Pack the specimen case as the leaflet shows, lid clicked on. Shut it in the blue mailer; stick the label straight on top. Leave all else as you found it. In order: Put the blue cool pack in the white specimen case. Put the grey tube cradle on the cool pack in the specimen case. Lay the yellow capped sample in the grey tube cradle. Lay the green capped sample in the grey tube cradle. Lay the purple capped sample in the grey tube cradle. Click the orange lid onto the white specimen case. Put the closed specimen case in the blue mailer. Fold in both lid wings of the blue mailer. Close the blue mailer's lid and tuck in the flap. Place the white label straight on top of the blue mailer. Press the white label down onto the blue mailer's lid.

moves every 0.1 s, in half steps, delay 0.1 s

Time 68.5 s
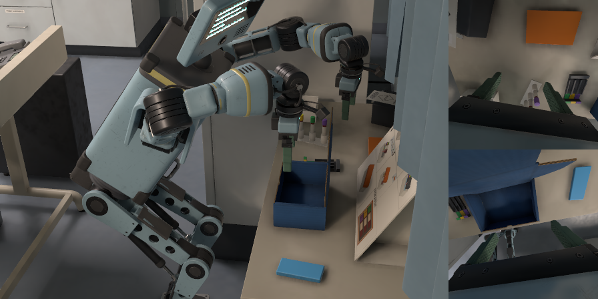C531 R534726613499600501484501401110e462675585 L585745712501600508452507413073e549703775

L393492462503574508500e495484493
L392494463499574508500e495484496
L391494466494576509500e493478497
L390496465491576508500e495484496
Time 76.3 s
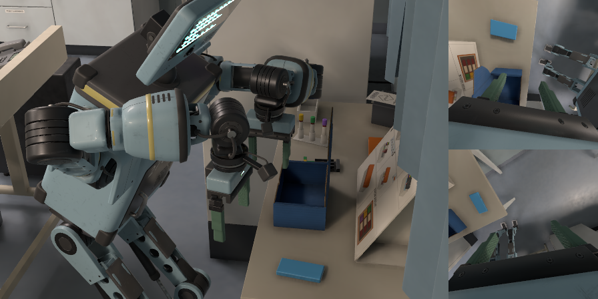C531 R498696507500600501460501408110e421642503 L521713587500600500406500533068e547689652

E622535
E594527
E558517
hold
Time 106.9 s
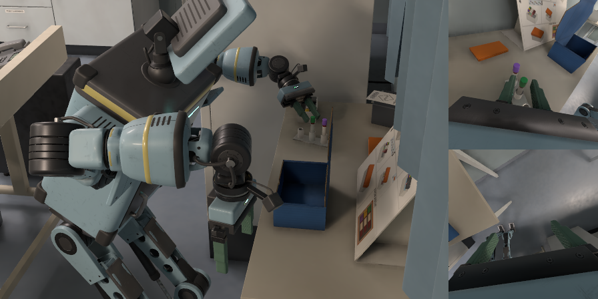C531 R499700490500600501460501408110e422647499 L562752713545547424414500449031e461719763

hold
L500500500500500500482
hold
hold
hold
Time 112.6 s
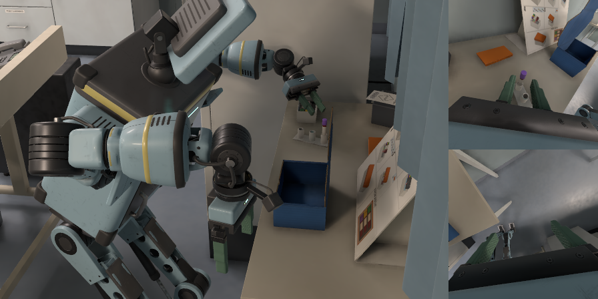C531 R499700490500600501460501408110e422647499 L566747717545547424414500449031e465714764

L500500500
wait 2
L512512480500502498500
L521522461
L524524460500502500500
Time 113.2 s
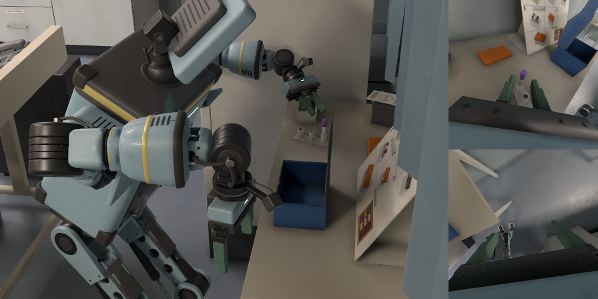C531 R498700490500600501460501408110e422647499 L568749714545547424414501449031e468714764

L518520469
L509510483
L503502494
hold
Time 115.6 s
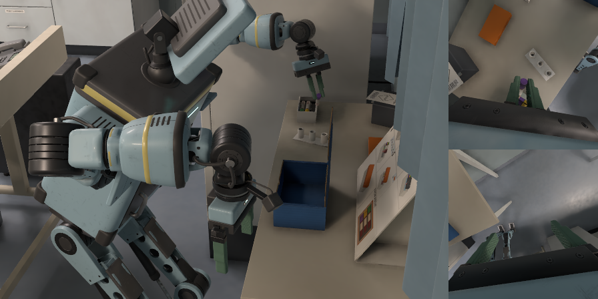C531 R499700490500600501460501408110e422647499 L567742733520596479402519492014e483697766

L492550586555530520500
L494550578547526519500
L494544564538520517500
L497526536520512512500
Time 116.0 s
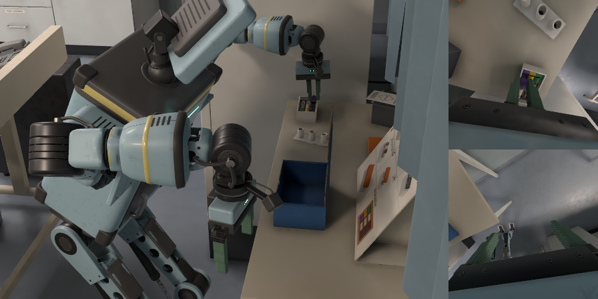C531 R499700490500600501460501408110e422647499 L566752750504599512401503515014e489695764

hold
L500502500
hold
hold
L500500500
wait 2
L502516502496498499500e502508500
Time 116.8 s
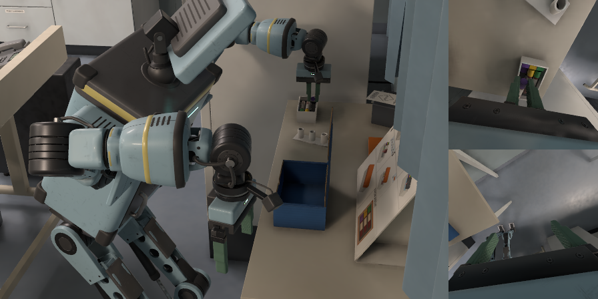C531 R499700490500600501460501408110e422647499 L566753751503599514401500517014e490694764

L503530505494496501500
L503530505496498501500
L500524500
L498512500
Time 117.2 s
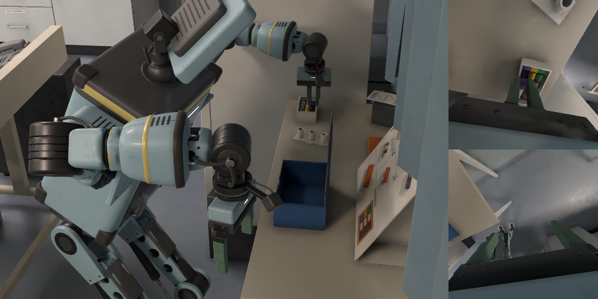C531 R499700490500600501460501408110e422647499 L566759752502599511401500516014e491695764

L500504500500500500509
hold
L500500500
hold
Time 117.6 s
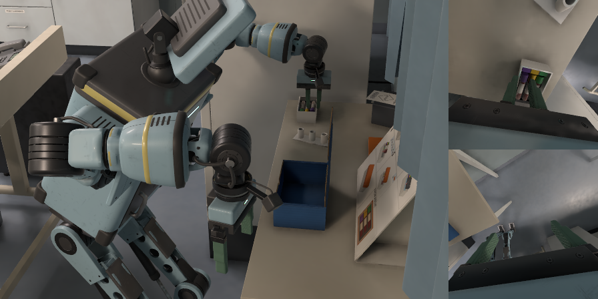C531 R499700490500600501460501408110e422647499 L566760752502599511401500516023e491695764

hold
hold
hold
hold
L501472496500484500500
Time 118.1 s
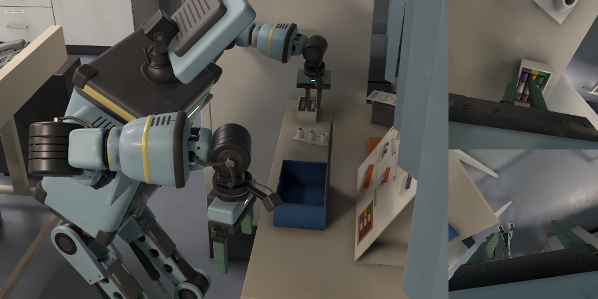C531 R499700490500600501460501408110e422647499 L566760752502599511401500516023e491695764

L503446492502464498540
L505450485505444497540
L506468477505426495540
L510482469503416492540
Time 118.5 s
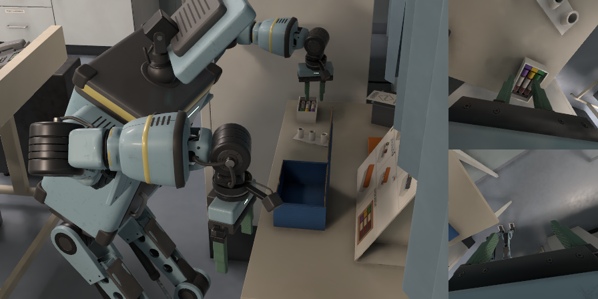C531 R499700490500600501460501408110e422647499 L567751750500599513401502483050e493695763

L515490464504416491500
L518494457502416488500
L522498449499416486500
L525504444497416485500
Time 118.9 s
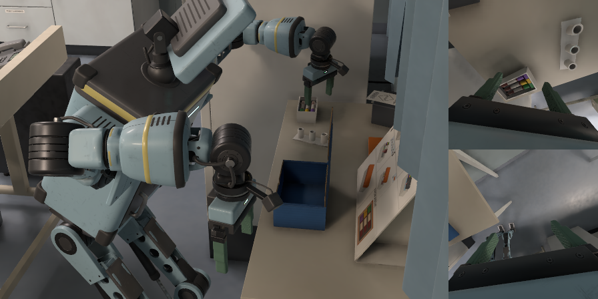C531 R499700490500600501460500408110e422647499 L570749741500599515431510428083e500695761

L529508442497416483500
L531510441495416483500
L534512439493416482500
L538518438491418482500
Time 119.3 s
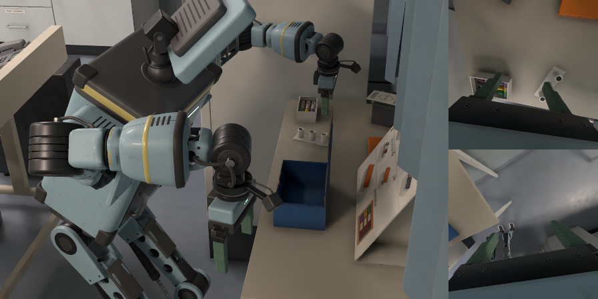C531 R499700490500600501460500408110e422647499 L577750728504599512489513401083e508695757

L542522437490418480500
L547524435488418479500
L552528437486418479500e546504472
L559532436483418481500e551500465
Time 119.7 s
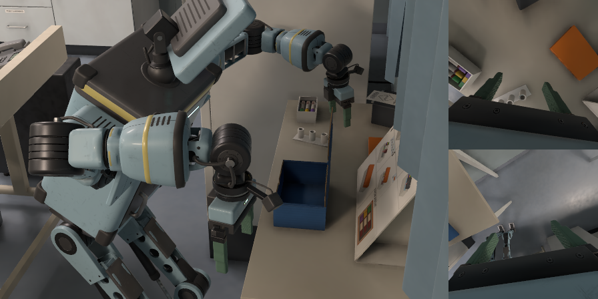C531 R499700490500600501460500408110e422647499 L587755714513599509549502413083e517697751

L565532437483418485500
L576532439482420499500
L586530445482426511500
L576524461487444518500
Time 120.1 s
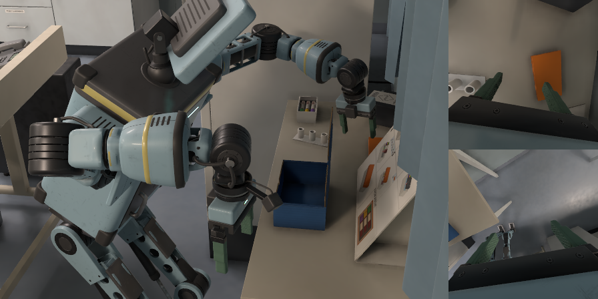C531 R499700490500600501460500408110e422647499 L602762700514599505590489457083e533699737

L561516477490462523500
L539508487493478517500
L516502493497490506500
hold
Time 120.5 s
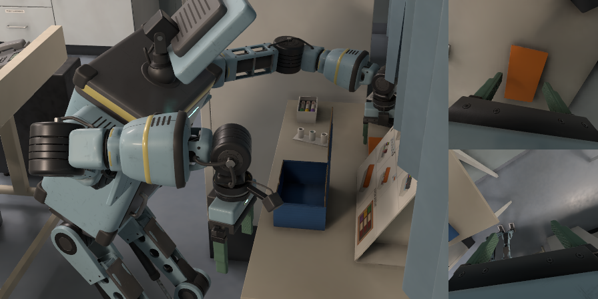C531 R499700490500600501460500408110e422647499 L613766695500600500598500482083e542701724

hold
hold
hold
L499520504
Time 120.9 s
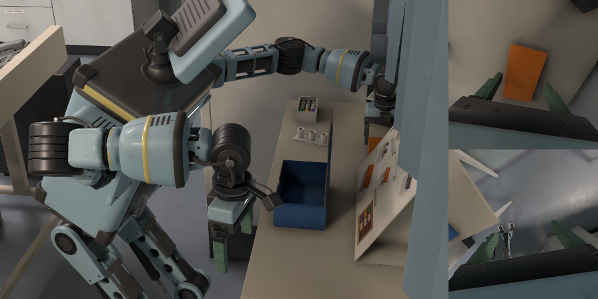C531 R499700490500600501460501408110e422647499 L613766696500600500599500483083e542701724

L495536507500502502500
L495528507
hold
L500500500
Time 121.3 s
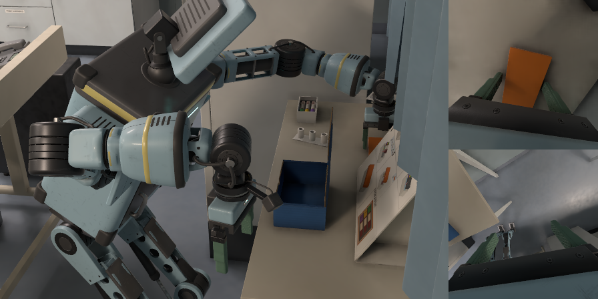C531 R499700490500600501460501408110e422647499 L613771697499600500598501482083e542703724

L500500500500500500481
hold
hold
hold
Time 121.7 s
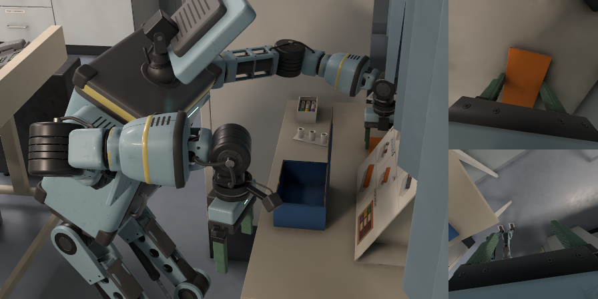C531 R499700490500600501460501408110e422647499 L613771697499600500598500482070e542703724

hold
L500500500500500500493
L500500500500500500504
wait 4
L484480509498500498500
L466460520499502494500e467472557
L441460542498502491500
L424470557498502491500
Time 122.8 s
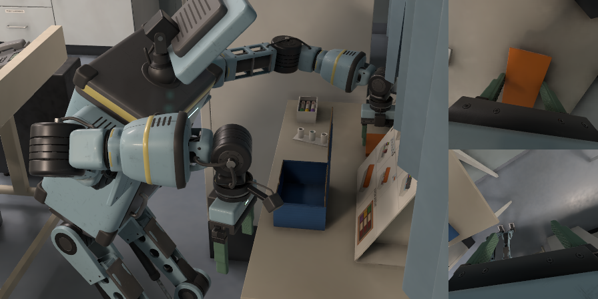C531 R499700490500600501460501408110e422647499 L608765700503600499598497481070e535699735

L426470572497502493500
L434464579499502496500
L441460587500500498500
L449460590502498498500
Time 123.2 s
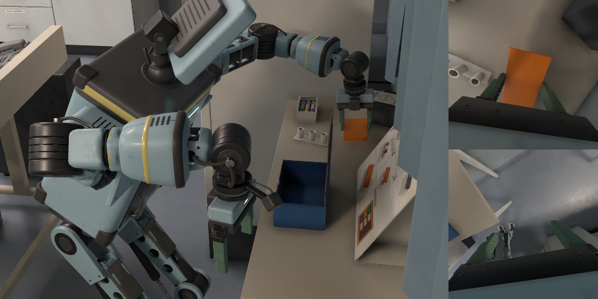C531 R499700490500600501460501408110e422647499 L592758716508600498598491480070e517697752

L458466596504498499500
L465474601507498497500
L472484607507498495500
L478490606509498496500
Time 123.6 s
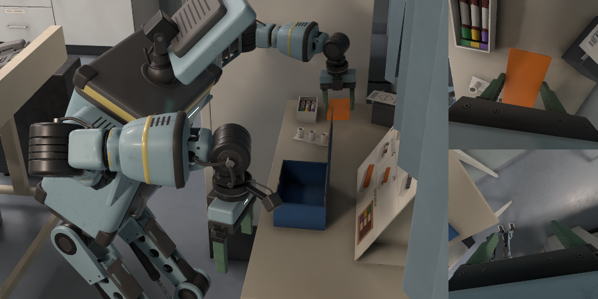C531 R499700490500600501460501408110e422647499 L583751737511599502598490481070e502695760

L485496591509498496500
L491500570507498495500
L497500538
L500500512
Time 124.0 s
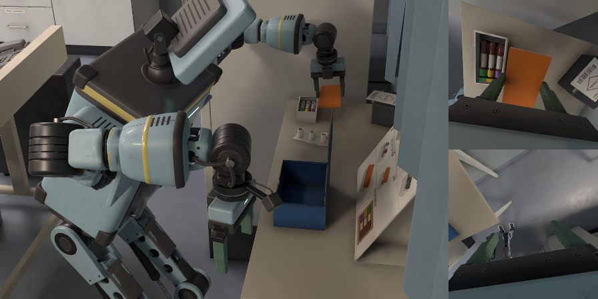C531 R499700490500600501460501408110e422647499 L580751755514599507598488482070e496695762

L500500500
hold
hold
hold
L475504505500498500500
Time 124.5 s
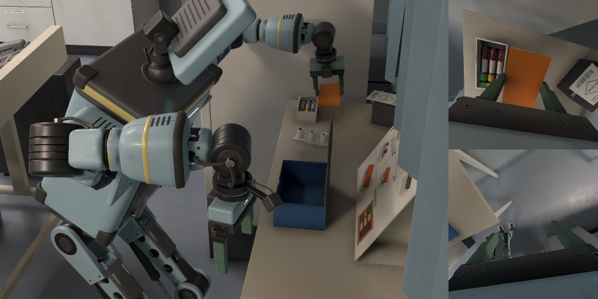C531 R499700490500600501460501408110e422647499 L580750756514599507598488482070e496695762

L451508509e450504515
L437510513
L435512512
L439512511
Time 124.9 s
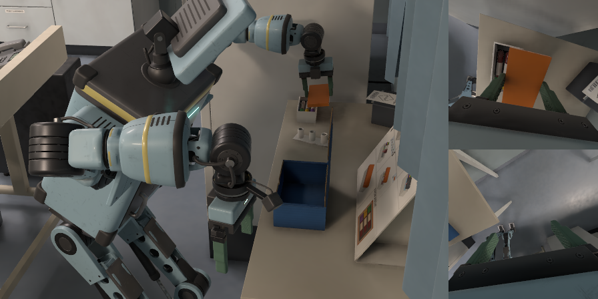C531 R499700490500600501460501408110e422647499 L568753758514599508598487483070e484694765

L450510509
L471514505500498500500
L491520502
L500522502
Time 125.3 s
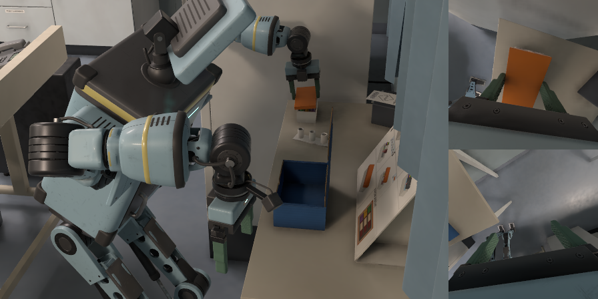C531 R499700490500600501460501408110e422647499 L561756759514599508598487484070e477694766

L502520500e502508500
L508512503
L513504506500500502500
L509504506501500508500
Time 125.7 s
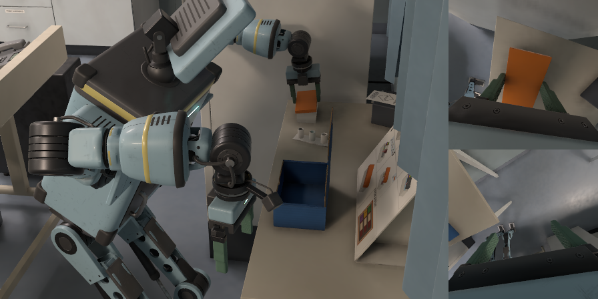C531 R499700490500600501460501408110e422647499 L562759760513599508598488483070e479695766

L506502503504500513500
L502504500503498515500
L502504502501498514500
L501506504496498509500
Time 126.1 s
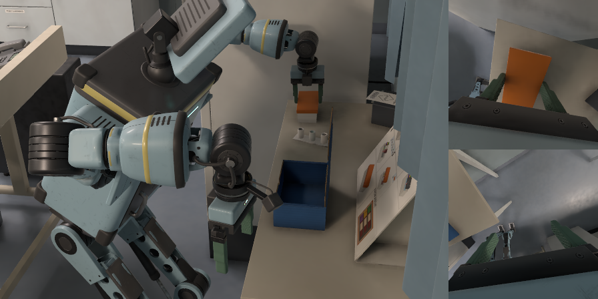C531 R499700490500600501460501408110e422647499 L563760761503600509599499484070e486694765

L501508504489500504500
L501506504486500501500
L502506502487500502500
L500512500
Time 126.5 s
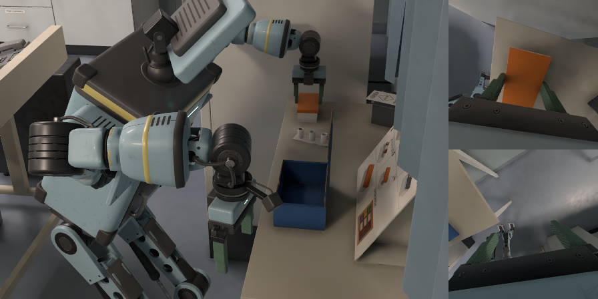C531 R499700490500600501460501408110e422647499 L563761761500600500599500485070e487695765

L500520500
L500524500
L500532500
L500532500
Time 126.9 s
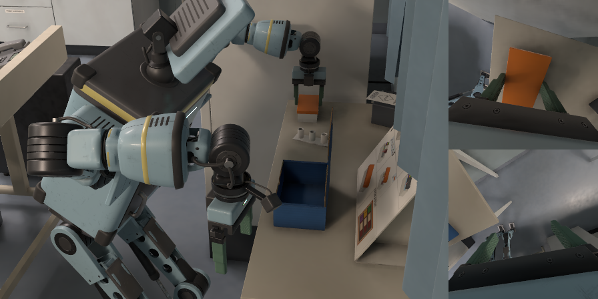C531 R498700489500600501460501408110e422647499 L563762761501600500599499485071e488695765

hold
hold
hold
hold
L500508500
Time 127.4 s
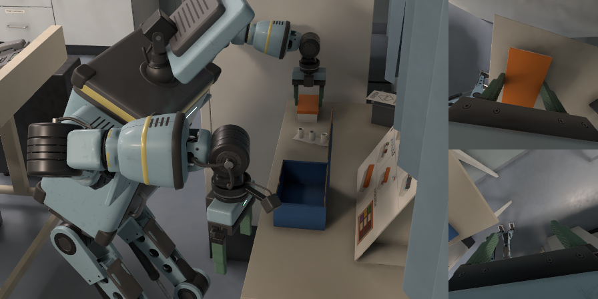C531 R498700489500600501460501408110e422647499 L563763761501600500599499485070e488695765

L500488500
L500470500
L498460500
L498472498e496508501
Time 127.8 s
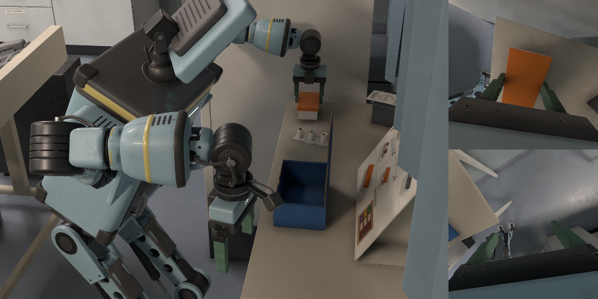C531 R499700490500600501460500408110e422647499 L563758761500600500599500484070e487694765

L500488498e500506500
hold
hold
L500498500
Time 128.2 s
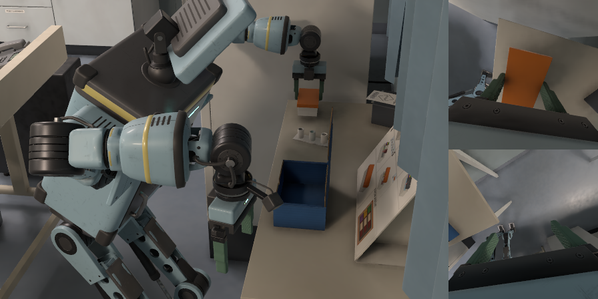C531 R499700490500600501460501408110e422647499 L563757761500600500599500484070e486695765

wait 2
L491484472500524500500
L483466440502550500500
L477456416502568500500
L473452403502576500500e500504500
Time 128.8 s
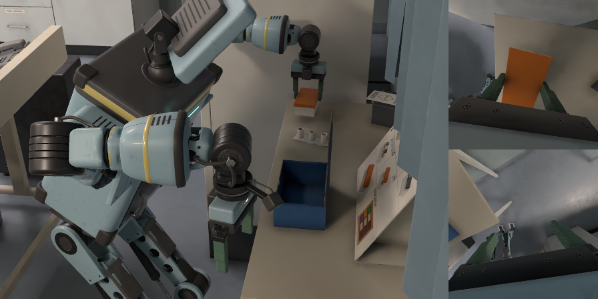C531 R499700490500600501460500408110e422647499 L561752753500600501592500461070e485694765

L472454399502580502500
L472458397501582504500
L471464393503582507500
L471466391501580506500
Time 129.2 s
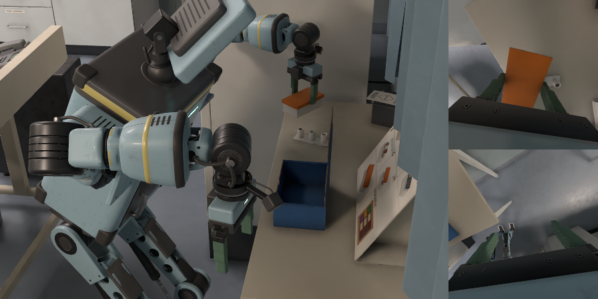C531 R499700490500600501460500408110e422647499 L555743731499600503553503415070e489694764

L471472391499580506500
L471478391499582506500
L471482391499582508500
L473486391499580508500
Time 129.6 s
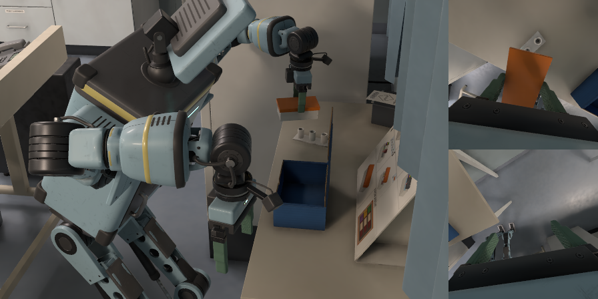C531 R499700490500600501460500408110e422647499 L549737707497600505493505400070e502694760

L475490392495580505500
L475492392493580505500
L473494393493580505500e586496443
L473496393493580503500e583492434
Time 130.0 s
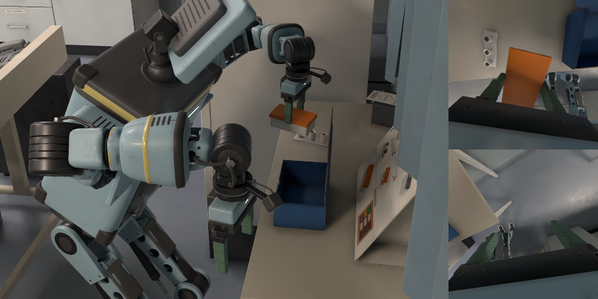C531 R499700490500600501460500408110e422647499 L543735683496600504437501422070e521694749

L471496393494580501500e583496424
L469498393494580501500e581498413
L467500394494580499500e575494404
L468500396494576497500e567494403
